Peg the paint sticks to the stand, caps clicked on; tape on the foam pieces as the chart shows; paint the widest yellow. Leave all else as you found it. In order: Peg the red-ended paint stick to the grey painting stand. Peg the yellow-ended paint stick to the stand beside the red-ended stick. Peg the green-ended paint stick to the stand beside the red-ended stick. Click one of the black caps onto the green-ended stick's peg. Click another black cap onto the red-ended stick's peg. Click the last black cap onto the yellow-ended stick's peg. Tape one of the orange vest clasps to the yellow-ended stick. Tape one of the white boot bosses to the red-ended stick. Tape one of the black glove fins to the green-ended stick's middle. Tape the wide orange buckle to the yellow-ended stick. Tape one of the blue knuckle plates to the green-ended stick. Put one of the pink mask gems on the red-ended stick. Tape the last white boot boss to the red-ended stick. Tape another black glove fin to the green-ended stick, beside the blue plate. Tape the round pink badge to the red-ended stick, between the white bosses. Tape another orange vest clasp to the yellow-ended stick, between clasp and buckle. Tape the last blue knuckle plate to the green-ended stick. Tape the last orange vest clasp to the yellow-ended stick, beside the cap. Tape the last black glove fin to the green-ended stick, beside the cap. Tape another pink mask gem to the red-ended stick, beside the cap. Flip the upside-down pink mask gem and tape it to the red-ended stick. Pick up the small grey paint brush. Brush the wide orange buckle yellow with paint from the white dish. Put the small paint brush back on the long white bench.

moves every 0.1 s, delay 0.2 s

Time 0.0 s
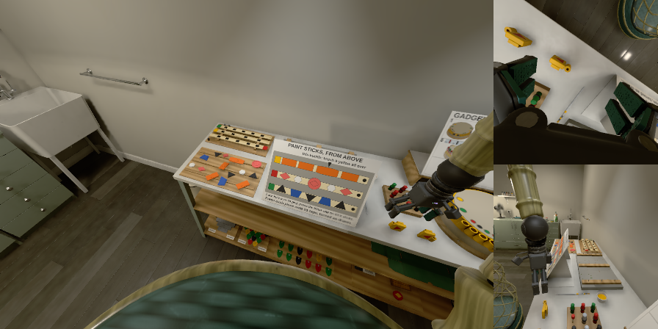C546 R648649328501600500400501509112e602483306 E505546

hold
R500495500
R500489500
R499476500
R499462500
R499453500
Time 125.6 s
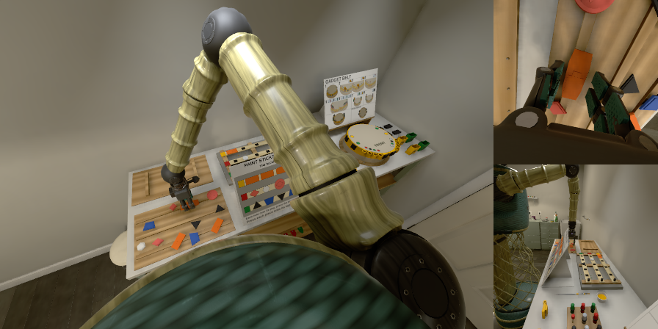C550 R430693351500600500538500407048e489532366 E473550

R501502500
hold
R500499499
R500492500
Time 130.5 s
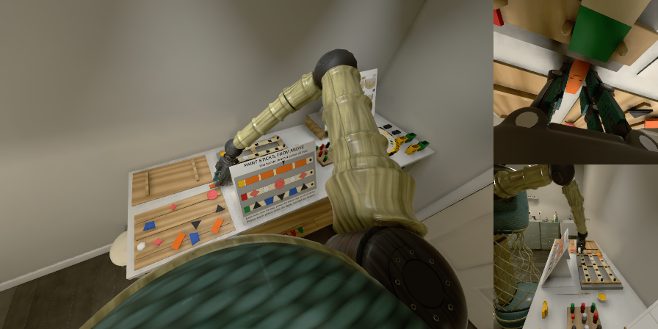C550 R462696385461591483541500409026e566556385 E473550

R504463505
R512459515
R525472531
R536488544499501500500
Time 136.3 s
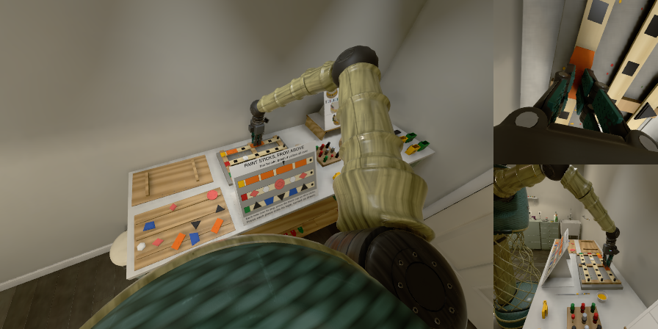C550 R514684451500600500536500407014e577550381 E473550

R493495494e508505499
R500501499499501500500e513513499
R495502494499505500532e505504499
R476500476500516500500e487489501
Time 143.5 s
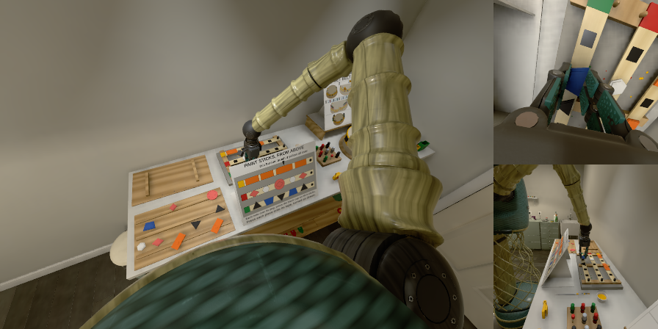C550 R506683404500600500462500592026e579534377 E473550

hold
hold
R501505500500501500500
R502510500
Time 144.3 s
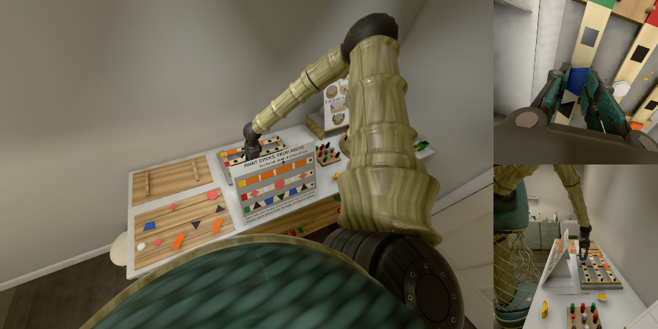C550 R507687405500600500462500593027e577536378 E473550

hold
hold
R499497500
R499495500
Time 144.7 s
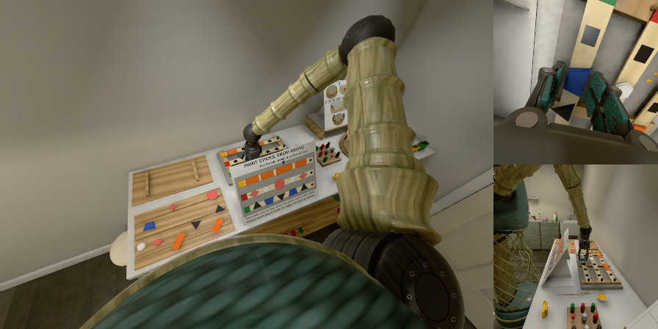C550 R507688405500600500462500593043e576536378 E473550

R500493500
R500494500
hold
hold
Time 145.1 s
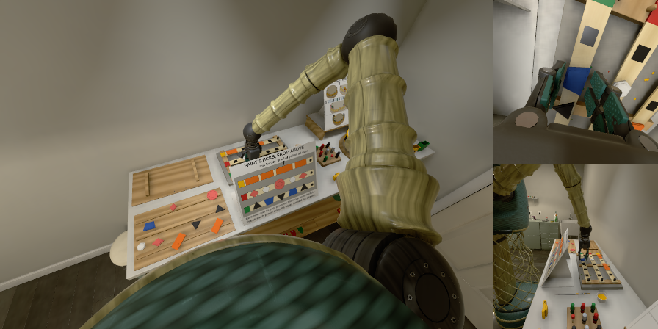C550 R507686405500600500462500593043e577535377 E473550

R500500500500500500471
hold
hold
hold
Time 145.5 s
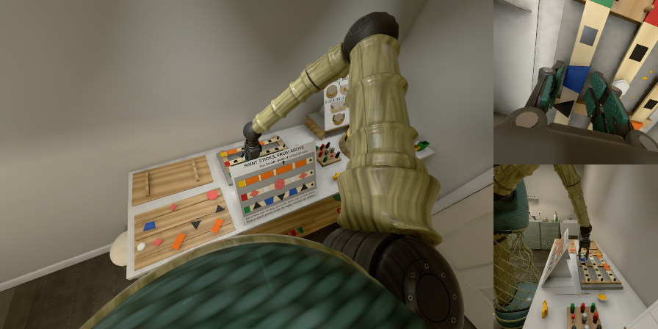C550 R507685405500600500462500593039e577535377 E473550

hold
R499502500
R499504500e501504501
R500505499e501504501
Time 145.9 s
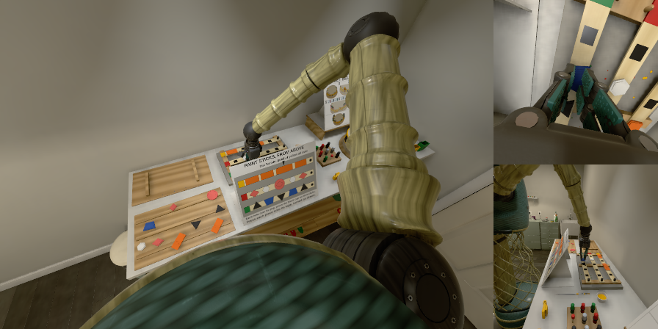C550 R507685405500600500462500593014e577535377 E473550

R500505499e500503501
hold
hold
R499496500
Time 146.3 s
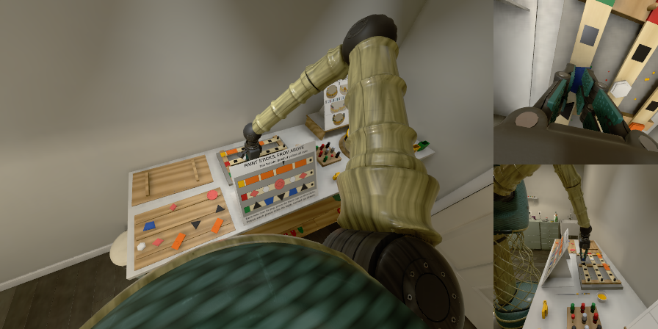C550 R506687405500600500462500593014e577536378 E473550

R497488499
R488480494
R475478486500500500537e488486498
R460485479e472489502
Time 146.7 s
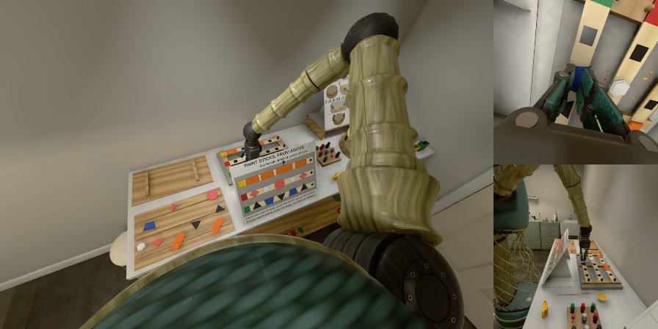C550 R506685405500600500462500593014e577534377 E473550

R449495474e457494506
R445500472500501500500e449496506
R445500471e449497504
R447499469e450498502
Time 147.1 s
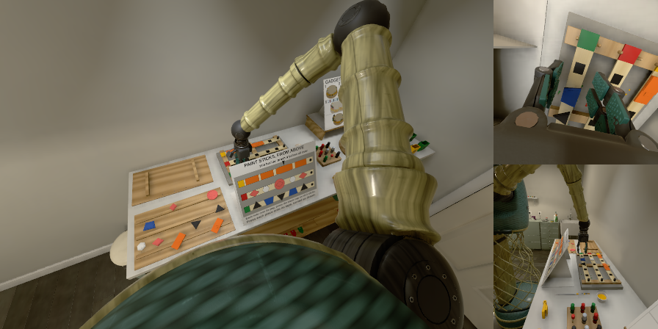C550 R488679396500600500463500593051e560529379 E473550

R450500465e451498500
R457501459e453496497
R467502455e457494494
R481501462
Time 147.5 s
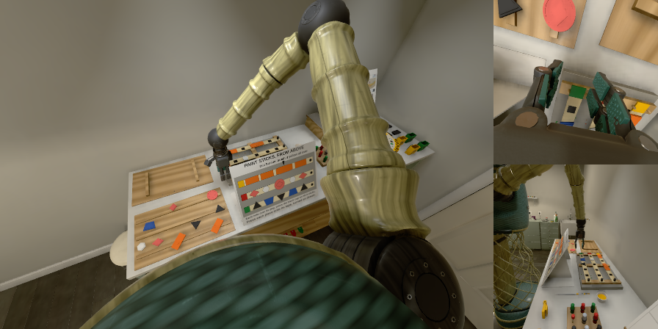C550 R466679382500600500463500593051e538528379 E473550

R493501471e462480486
R499501477e443466473
R499501479e436464466
R498501479e441472466
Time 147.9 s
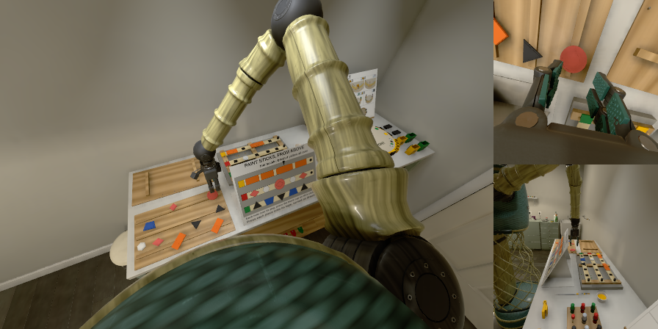C550 R459680366500600500463500593051e518519371 E473550

R501500478e446478466
R507502473e442480460
R510503470e439484455
R510502469e444489455
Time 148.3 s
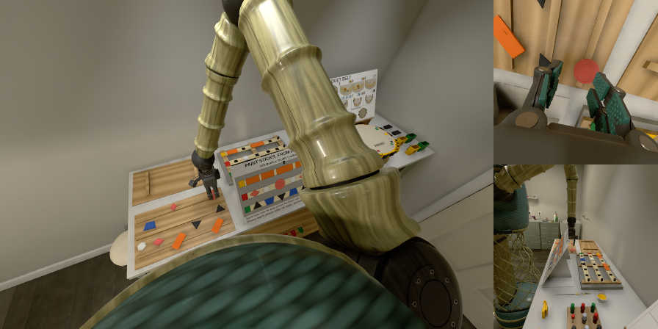C550 R460681359500600500464500593051e500510361 E473550

R509501474e458494464
R508501482e473498476
R505501491e488500489
R502501498e497501498
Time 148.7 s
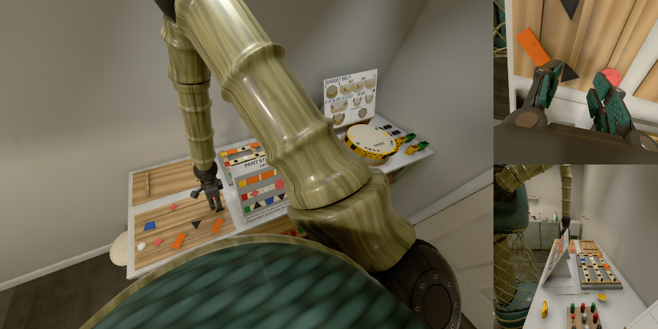C550 R464681346500600501464500593051e474505340 E473550

Re502501503
hold
R498500500500499500494
R491500501500494500500e503501504
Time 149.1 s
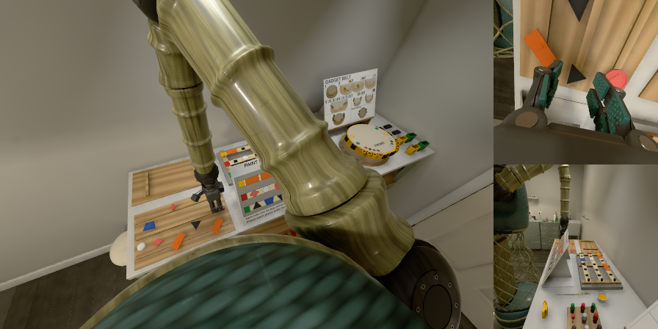C550 R465682344500600500464500593051e473505339 E473550

R482500503500487500500e506502507
R469500505500479500500e508504511
R460500505500472500500e513508518
R455499506500468500500e518513524
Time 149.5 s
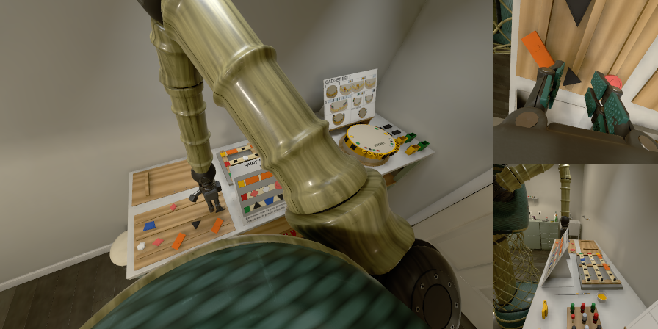C550 R459682345500600500451500587045e474506342 E473550

R455499507500468500500e520518528
R455500507500468501500e519522528
R454500507500468501500
R454500507500468501500
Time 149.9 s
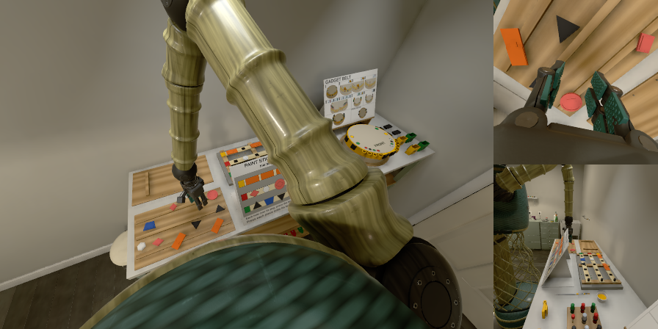C550 R440682348501600500417501556045e483513353 E473550

R455499507500468501500e506528519
R455500506500468501500e503530517
R458500506500470501500e499529513
R468500505500477501500e497523508
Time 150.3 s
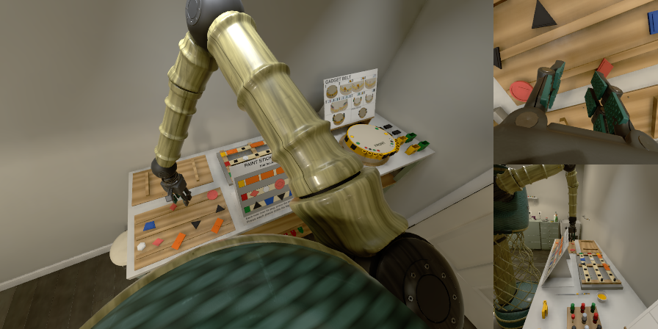C550 R420682351501600500401501511045e486526362 E473550

R478500503501484501500e497514504
R489500501501492501500e498506501
Re499501500
hold
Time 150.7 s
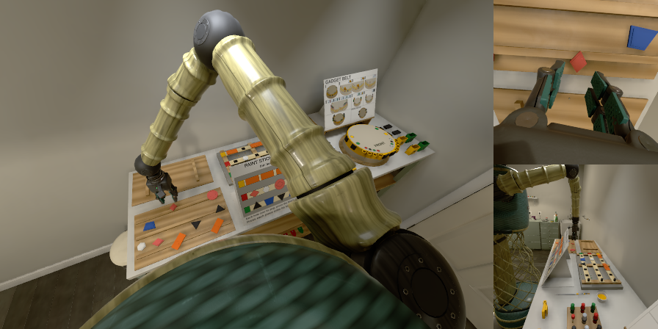C550 R408682353500600500402500480045e485533364 E473550

hold
hold
hold
hold
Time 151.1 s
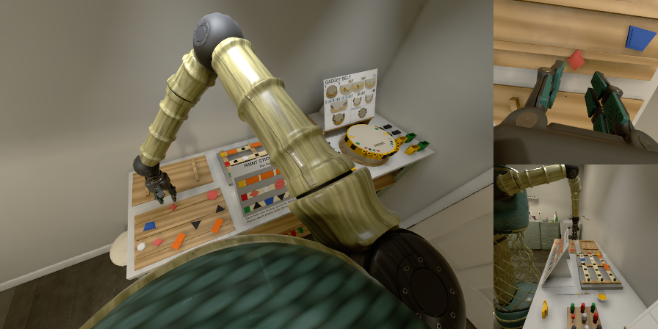C550 R408682353500600500402500480045e485533364 E473550

R501500499
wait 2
R500501500499500499500
R501505499496498498500
R501511498492496498500
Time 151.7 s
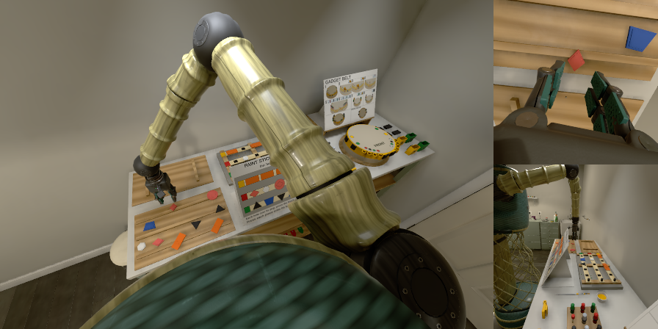C550 R408682353500600500402500480045e485533364 E473550

R502518497486493496500
R504524496483492494500
R503522495487494495500
R502518495493497498500e503531507
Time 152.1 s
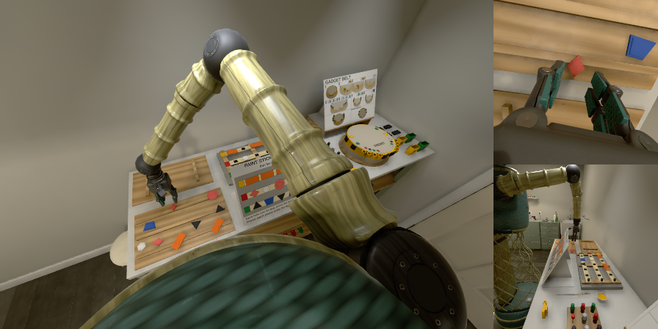C550 R408688352506599485404501472045e491550372 E473550

R501513495497499499500e501518503
R502510496499500500475e499510501
R500505499e499503500
R500502500e499502500
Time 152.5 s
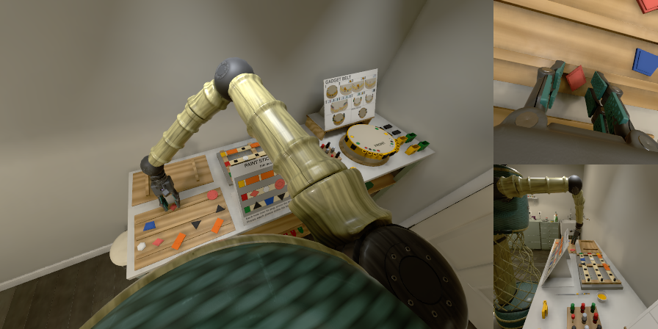C550 R409695350510596476405502468045e492558374 E473550

Re500500500
R500499500
R499492502
R500483504500499500495
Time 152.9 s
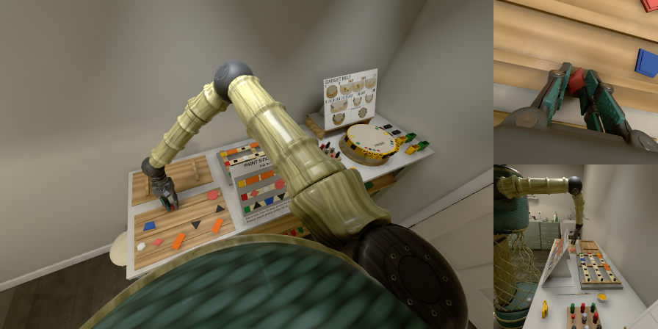C550 R409696350510597476405502468024e492559374 E473550

R505469507501496500500e512478502
R512460512501492500500e520472504
R527470524502484501508e530477508
R540485536503475502500e536485511
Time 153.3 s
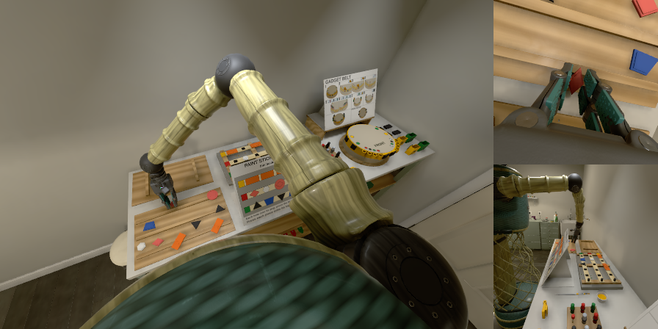C550 R411686352511597477407502464021e497550375 E473550

R547497542503471503490e540491512
R548500543504470503500e541492511
R549500543504470503500e543494510
R548499543503470503500e546494509
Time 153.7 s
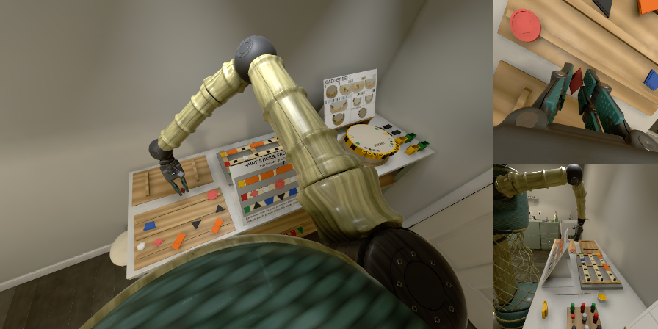C550 R427680367513598486425500434020e514545379 E473550

R548500542503470504500e548496508
R548500543502470504510e552499507
R547499542502471504500e553500505
R548500542501471504500e555502503
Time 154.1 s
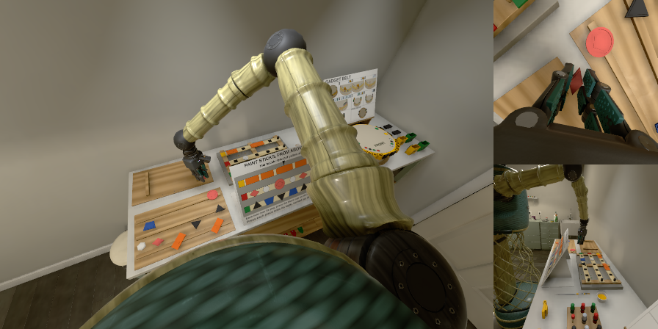C550 R448680386511599496462500408017e535544383 E473550

R547499542501471505491e556505501
R546500541500471505500e556509499
R545501540500471504500e554510497
R541503536499474504500e544514497
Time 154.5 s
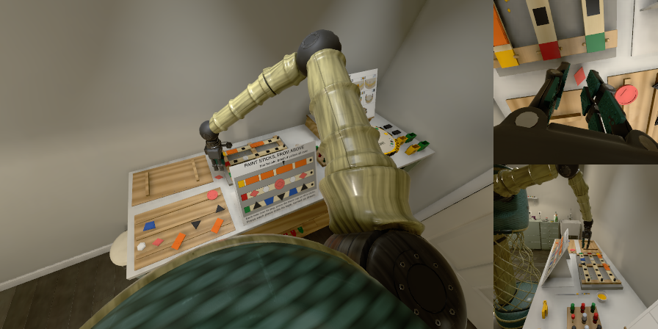C550 R466680402506600500499500400029e553545384 E473550

R528507525499482503500e528513498
R513508511500492501500e510510500
hold
hold
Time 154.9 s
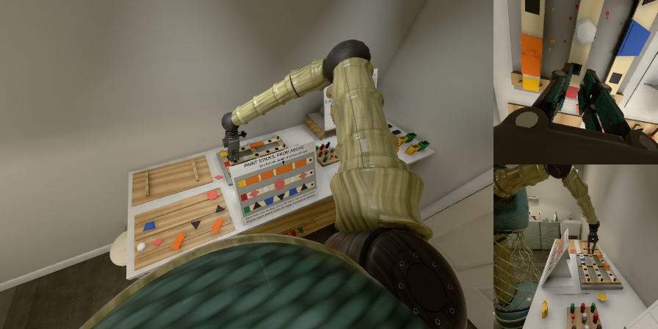C550 R483682417500600500536500407021e572551382 E473550

R499500499
hold
R500500500500500500523
R496499497500499500500
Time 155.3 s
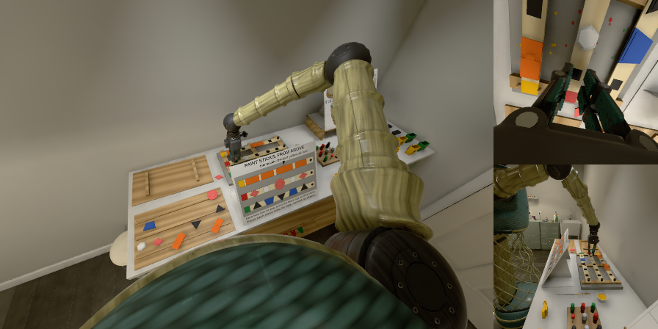C550 R483682417500600500536500407021e572551383 E473550

R491499492500498500500
R482499484500496500500
R473499477500493500500e481498503
R465498472500491500500e476498503
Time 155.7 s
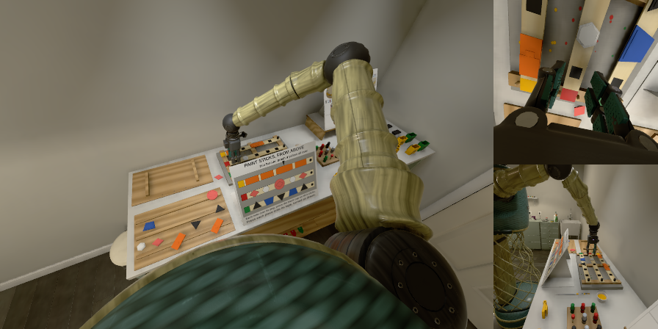C550 R481682415500600500538500408044e569550383 E473550

R461499469500490500500e471497503
R462499469500490500500e468499503
R466498471500491500500e472499502
R476499479499494500500
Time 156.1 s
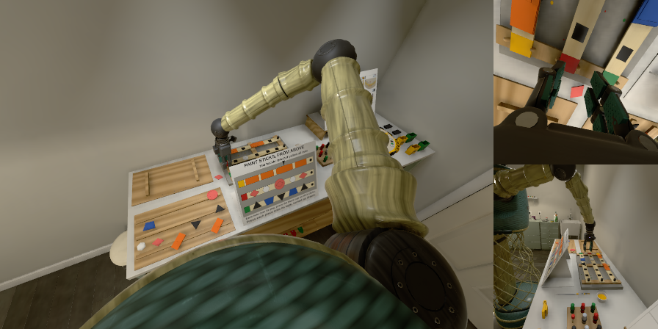C550 R468682405500600500549500413044e560550384 E473550

R485499487499496501500
R493499494500498501500
hold
R499500499
